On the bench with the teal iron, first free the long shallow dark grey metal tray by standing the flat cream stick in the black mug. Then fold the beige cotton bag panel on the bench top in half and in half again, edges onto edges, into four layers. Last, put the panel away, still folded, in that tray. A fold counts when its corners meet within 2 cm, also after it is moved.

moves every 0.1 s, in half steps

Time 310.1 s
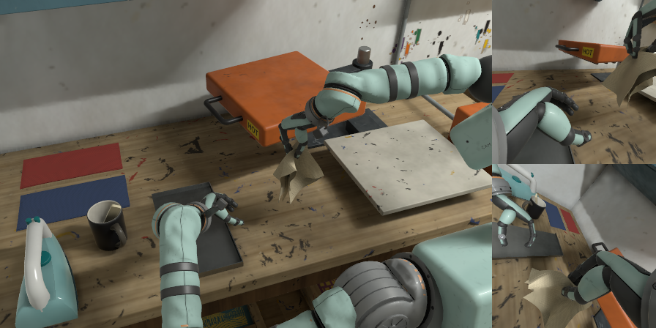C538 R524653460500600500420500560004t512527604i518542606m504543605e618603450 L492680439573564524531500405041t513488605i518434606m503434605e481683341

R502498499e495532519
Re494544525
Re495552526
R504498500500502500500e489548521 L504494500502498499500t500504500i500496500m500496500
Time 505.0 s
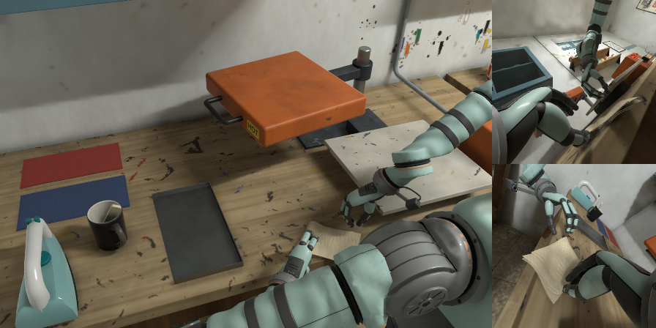C538 R563695447500600500400500510004t513531604i518548605m503547606e645611464 L534697428537552577478585453040t512487605i518434605m503434605e482648336

L490500506498500501500
hold
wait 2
L504496500
hold
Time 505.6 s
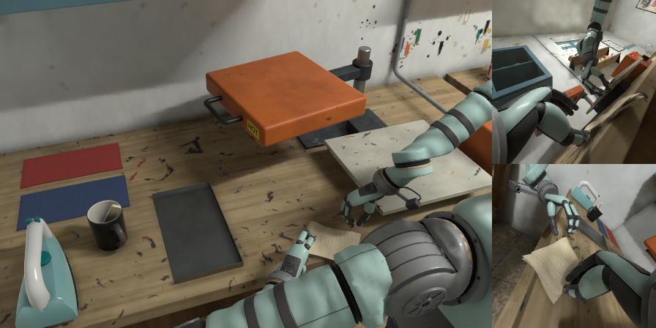C538 R563695447500600500400500510004t513531604i518548605m503547606e645611464 L533698428537553576477585452040t512487605i518434605m503434605e482648337

hold
hold
L492498502
L481500507
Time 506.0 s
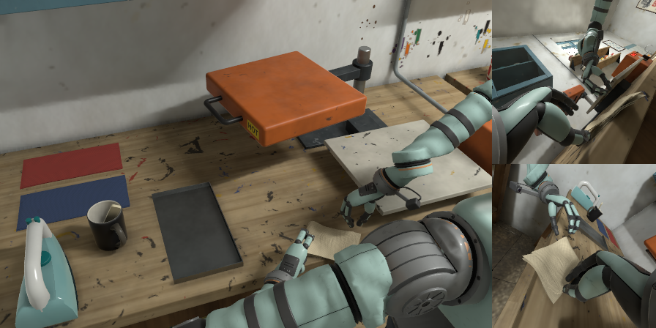C538 R563695447500600500400500510004t513531604i518548605m503547606e645611464 L531698429537553576477585452040t512487605i518434605m503434605e482648337

L478500511
L478498511
L480498510
L484500508
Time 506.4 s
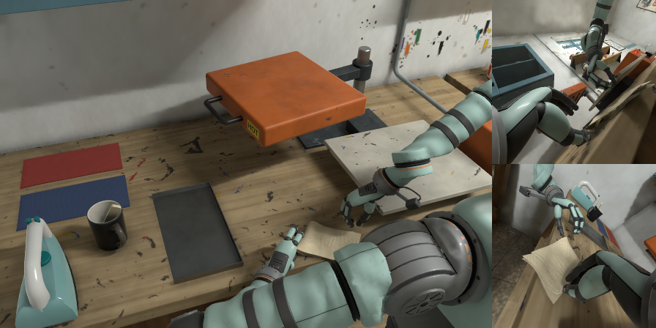C538 R563695447500600500400500510004t513531604i518548605m503547606e645611464 L526698431537553576477585452040t512487605i518434605m503434605e481646339

L490498504
hold
hold
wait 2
R484496505499506498500
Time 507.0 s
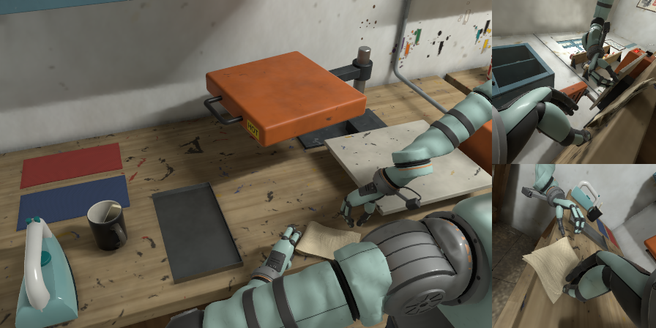C538 R563695447500600500400500510004t513531604i518548605m503547606e645611464 L525698432537553576477585452040t512487605i518434605m503434605e481646339

R467494511499510494500
R459494513499512494500 L502498499
R457494514499514494500
R460494515499514494500
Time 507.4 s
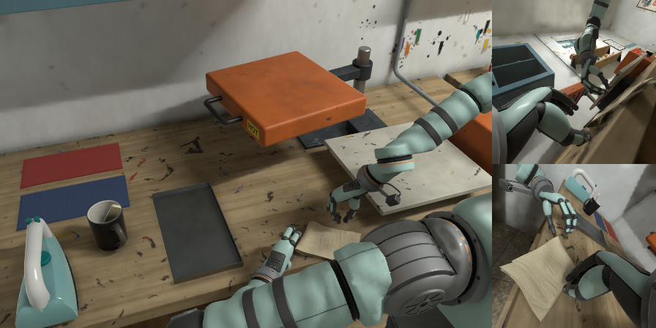C538 R554694450505600498402505519004t513531604i518548605m503547606e635608461 L525699432537553576477585452040t512487605i518434605m503434605e481646339

R463494516500512496500
R464496515500510496500
R465498512500510496500
R467502511501508497500
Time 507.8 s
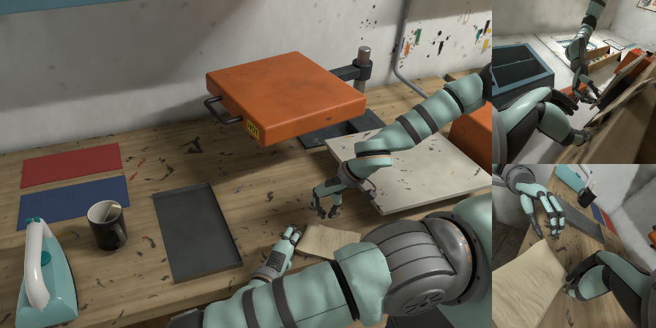C538 R546694453509600497404509526004t513531604i518548605m503547606e626609457 L525698432537553576477585452040t512487605i518434605m503434605e481646339

R470506509502506499500
R476508507
R483510506500502500500
R492512502
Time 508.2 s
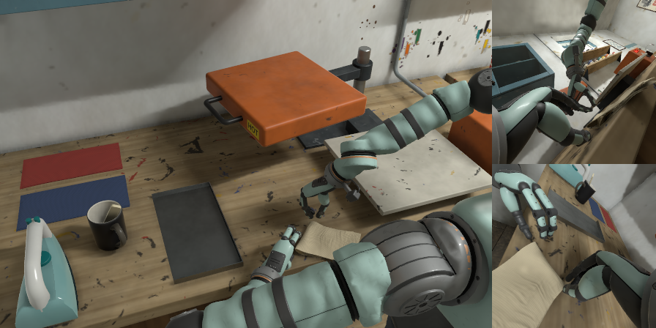C538 R539697455510599496405511530004t513531604i518548605m503547606e621612454 L525699432537553576477585452040t512487605i518434605m503434605e481646339

R499512498
R503510498
R506510499
R508506498
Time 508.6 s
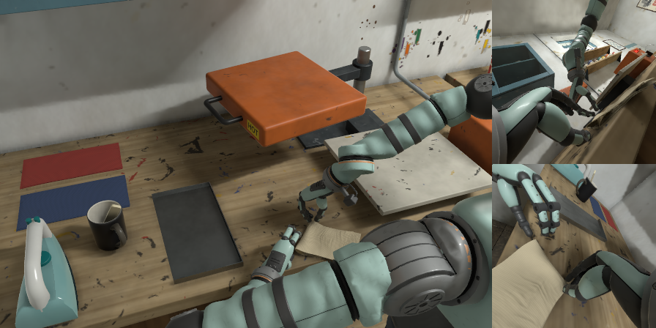C538 R539700455510599496405511530004t513531604i518548605m503547606e620615454 L525698432537553576477585452040t512487605i518434605m503434605e481646339

R507502496
R509500495
R509500495
R510500496
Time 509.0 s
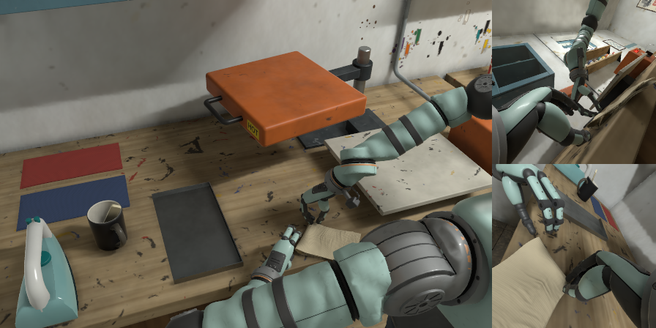C538 R540701455510599496405511530004t513531604i518548605m503547606e621615454 L525699432537553576477585452040t512487605i518434605m503434605e481646339

R510502496
R509502495
R509502495
R510502496
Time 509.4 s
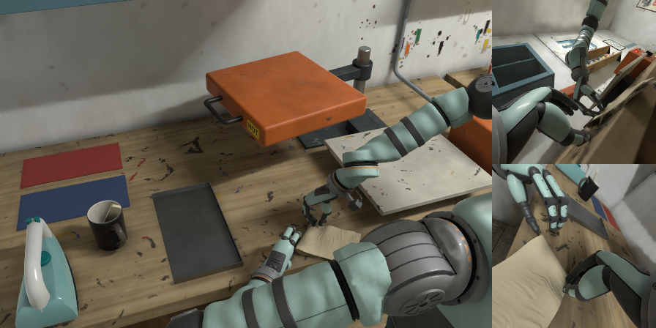C538 R542702454510599496405511530004t513531604i518548605m503547606e621615455 L525699432537553576477585452040t512487605i518434605m503434605e481646339

R510502496
R509502495
R507502496
R505500497
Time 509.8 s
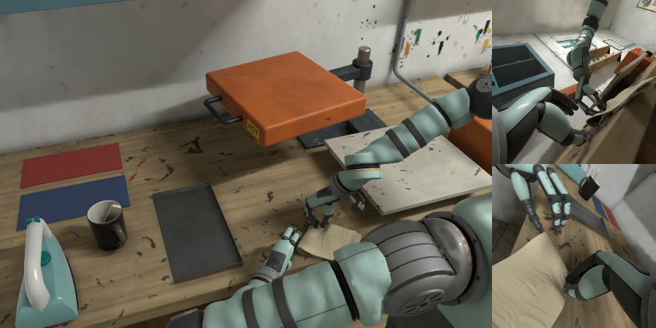C538 R543703454510599496405511530004t513531604i518548605m503547606e622616455 L525699432537553576477585452040t512487605i518434605m503434605e481646339

Ri500499500
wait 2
Rt500492501
Rt499489502
Rt498488502
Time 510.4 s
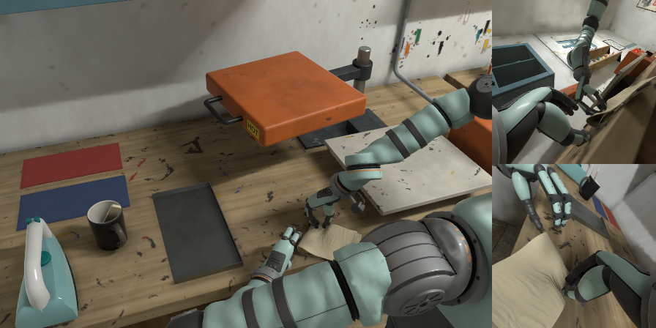C538 R543703454510599496405511530007t512528605i518547605m503547606e622616455 L525699432537553576477585452040t512487605i518434605m503434605e481646339

Rt498488501
Rt498488500
Rt498488500
Rt498488499
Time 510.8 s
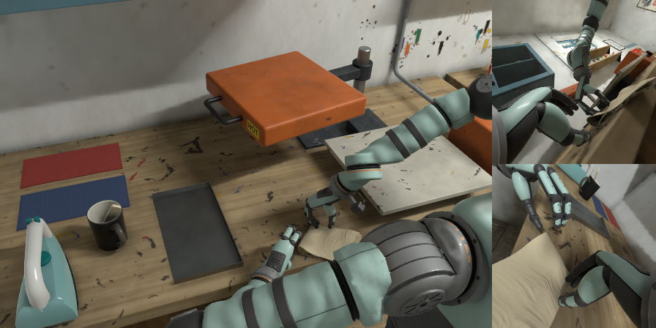C538 R543703454510599496405511530023t510511606i518547605m503547606e622616455 L525699432537553576477585452040t512487605i518434605m503434605e481646339

Rt498488499
Rt499490499
Rt499492499
hold
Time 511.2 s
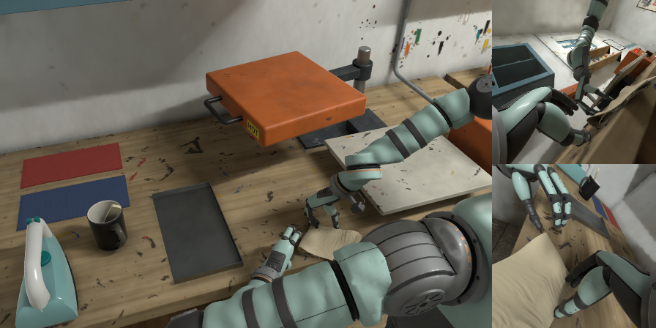C538 R543703454510599496405511530036t508499605i518547605m503547606e622616455 L525699432537553576477585452040t512487605i518434605m503434605e481646339

hold
hold
R503490498t505502500 L513496483502500499500t500502500i500498500m500498500
R503484498 L524494467504500500500
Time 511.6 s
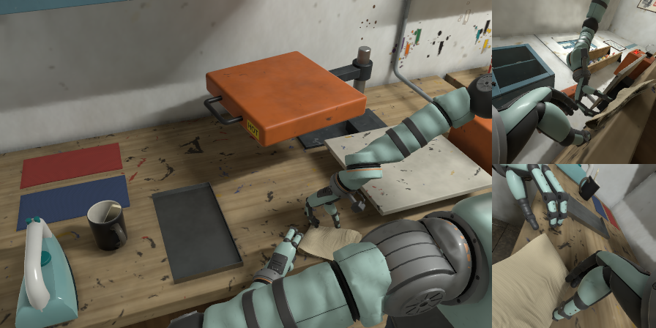C538 R543703454510599496405511530038t509497605i518547605m503547606e622615455 L526698430537552577478585453041t512487605i518434605m503434605e481646338

R503480498t504502500 L527494460506500499500
R503478498t501503500 L530494458507500496500
R510480496501498502500t501503500 L534498460508500498500
R519484493501496502500t500503500 L542502465510500496500
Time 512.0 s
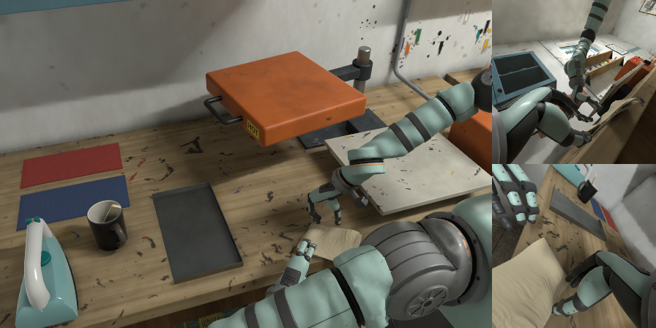C538 R544699453510599497405510530034t513501605i518547605m503547606e623612456 L532698422538548579480588457043t512488605i518432605m503433605e483648332

R534490486501494502500t500503500 L553510475511500495500
R545494482499492503500t500503500 L561516484513498494500e528552497
R550496479499492503500t500504500 L563518487513496494500
R550498479501492502500t500504500 L563520487513498494500
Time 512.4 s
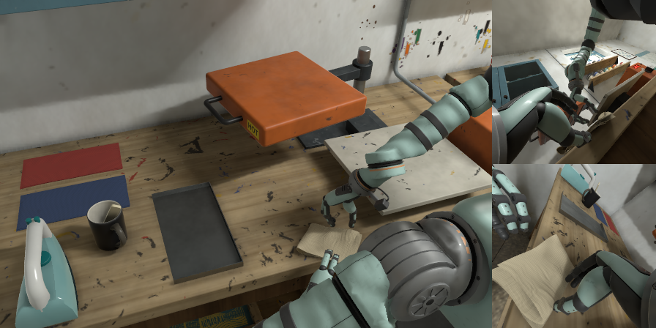C538 R554698449507600498403508524030t513505605i518547605m503547606e631610459 L546702417538537585485593466044t512489605i518432605m503433605e489659330

R547500481501492502500t500505500 L555516487511498495500
R537500484498494501500t500507500 L543512490509498495500
R522498489498496501500t500509500 L525506494505500497500
Rt500510500
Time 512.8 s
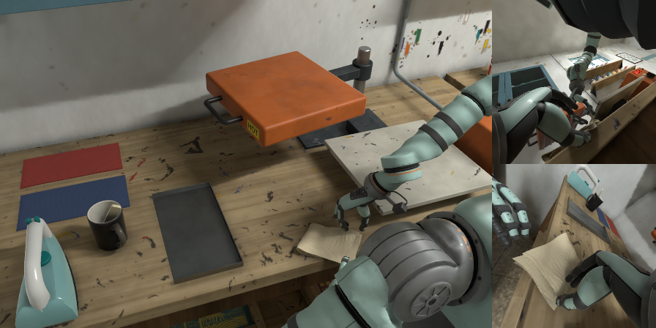C538 R560698447506600498402507520023t513512605i518547605m503547606e637610462 L554704416538531587488595472044t512489605i518432605m503433605e496667329

Rt500510500 L502498499
Rt500509500
Rt500509500
Rt500508500
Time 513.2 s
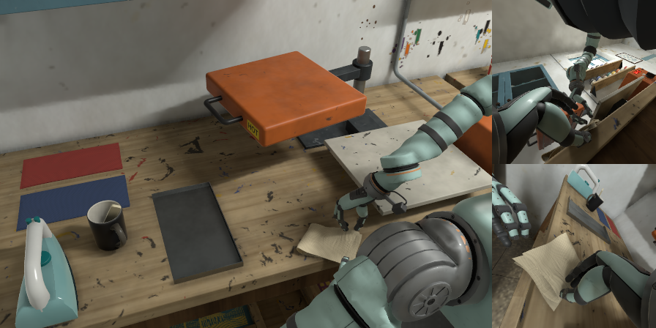C538 R560698447507600498402507520011t513524605i518547605m503547606e637610462 L554704416538531587488595472044t512489605i518432605m503433605e496667330

R503498501t500508500 L504498502
R503506501t500505498i500499499m500499499 L508500514
R502512499t500504500i500501500m501500500 L513504525
R502512499t500502500i500501500 L514504527
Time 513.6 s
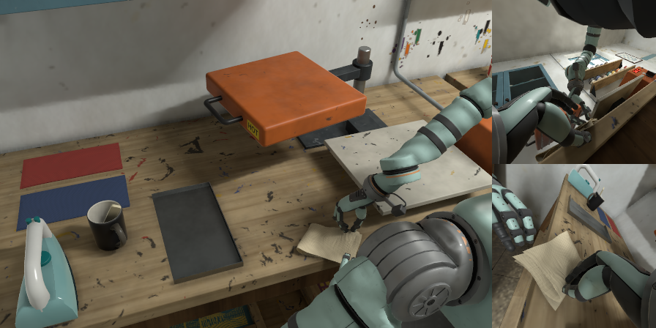C538 R560700447507600498402507520004t513530604i518547605m504547605e637611462 L555705420538531587488595472044t512489605i518432605m503433605e497669332

R503512498m500501500 L514500527
R503508498 L512498523
R502506499 L513496520
R502506499 L513496520
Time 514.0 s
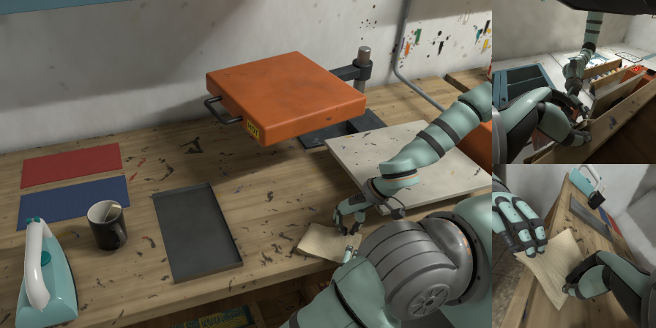C538 R560702447507600498402507520004t513531605i518548605m503548605e636613462 L557706424538531587488595472044t512489605i518432605m503433605e499672335

R503504498 L511496519
R503502498
L504496502
hold
L502498499
Lt500497500i500503500m500503500
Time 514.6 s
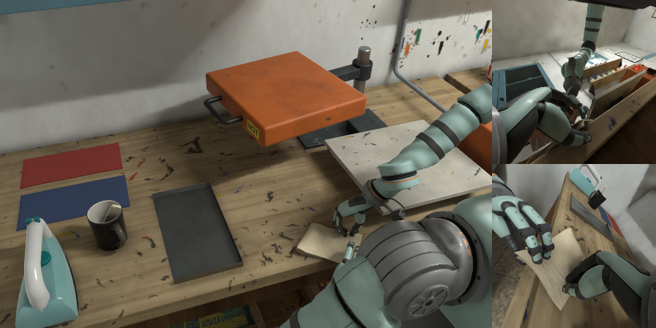C538 R560703447507600498402507520004t513531605i518548605m503548605e636614462 L559705427538531587488595472044t512489605i518432605m503433605e500673337

L502496499t500494500i500505500m500505500
L502494499i500505500
L502494499t500495500i500505500m500505500
L503494498t500496500i500505500m500505500
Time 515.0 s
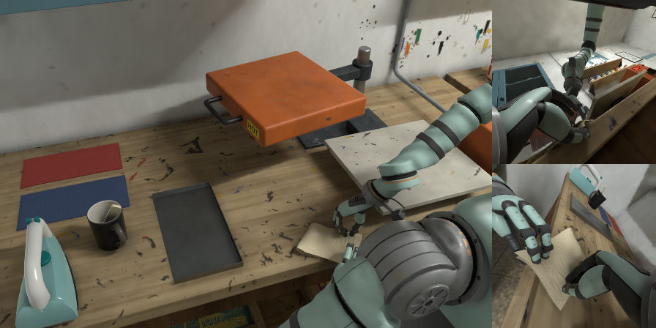C538 R560703447507600498402507520004t513531605i518548605m503548605e636614462 L558705427538531587488595471034t512484605i518437605m503437605e499673337

L503494498t500496500i500505500m500505500
L502494499t500496500i500505500m500505500
L502494499t500496500i500505500m500505500
Ri500500501 L502492499t500495500i500505500m500505500
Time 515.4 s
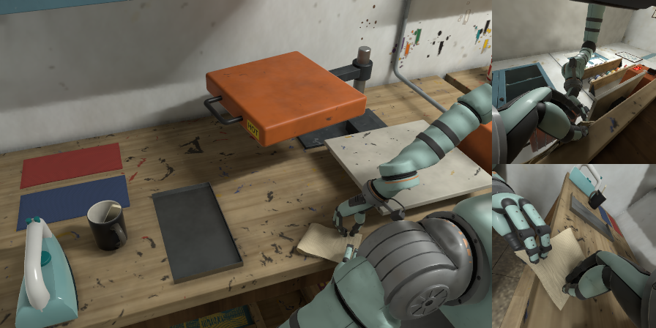C538 R560703447507600498402507520004t513531605i518548605m503548605e636614462 L559704427538531587488595471022t513479605i518444605m503444605e499673337

Lt500495500i500505500m500505500
L502494499t500495500i500505500m500505500
Lt500495500i500505500m500505500
Lt500495500i500505500m500505500
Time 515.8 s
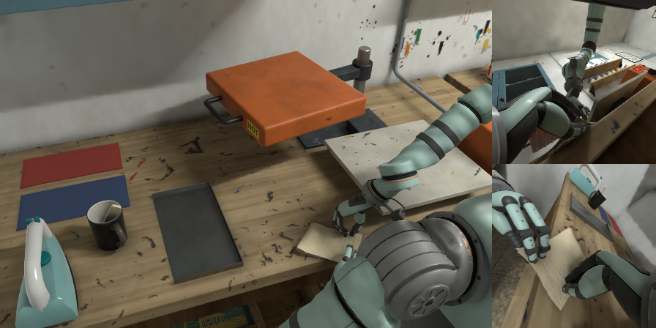C538 R560703447506600498402507520004t513531605i518547606m503548605e636614462 L558704427538531587488595471011t513473605i518450605m503450605e499672336

Ri500501499 Lt500495500i500505500m500505500
Lt500495500i500506500m500505500
Lt500495500i500506500m500505500
Ri501501500 Lt500494500i500506499m500506500
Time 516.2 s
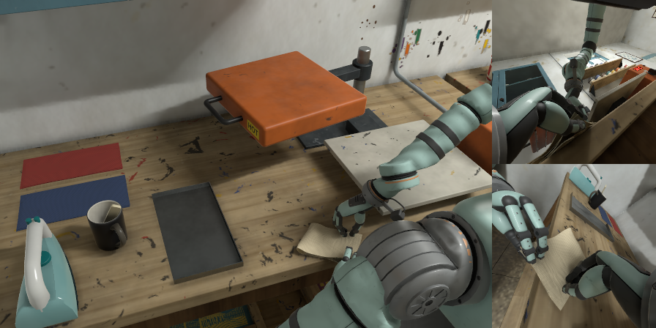C538 R560703447507600498402507520004t513531605i518548605m503548605e636614462 L558704427538531587488595471002t512469605i518455606m503455606e499672336

Lt500492499i500507498m500506499
Lt500493498i499505498m501503498
Lt501488496i499508497m501505497
Lt501485495i498510496m501507497
Ri499500501
hold
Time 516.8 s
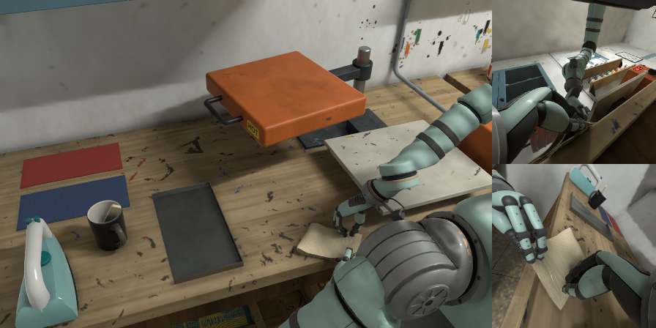C538 R560703447507600498402507520004t513531605i518548605m503548605e636614462 L558704427538531587488595471000t512469606i517456606m503456607e499672336

hold
hold
L502496499
L500492500
L497492502
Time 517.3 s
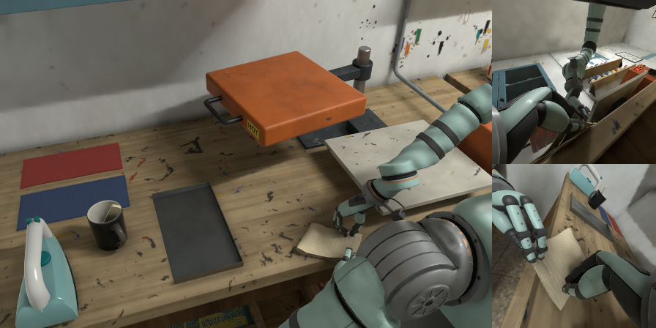C538 R560703447507600498402507520004t513531605i517547606m503548605e636614462 L558703427538531587488595471000t512469606i517456606m503457607e499672336

Ri500500499 L495496503
L495498503
L495498503
L492498502
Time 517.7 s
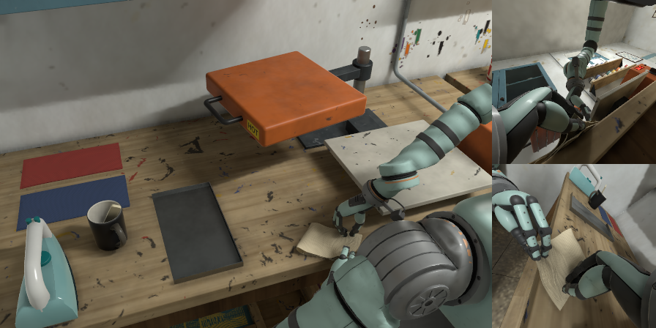C538 R560703447507600498402507520004t513531605i517547605m503548605e636614462 L557703428538531587488595471000t512469606i517457606m503457607e498672337

Ri501501500 L492498502
L495496503
L497496502
Ri500500501
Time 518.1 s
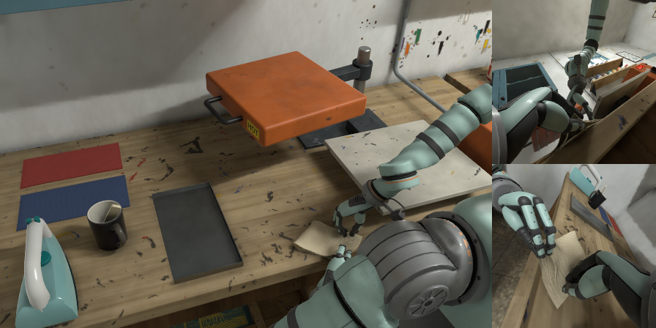C538 R560703447507600498402507520004t513531605i518548605m503548605e636614462 L555703429538531587488595472000t512469606i517457606m503457607e497671338

L502498499
hold
hold
R497478499t500503500i500496500m500497500
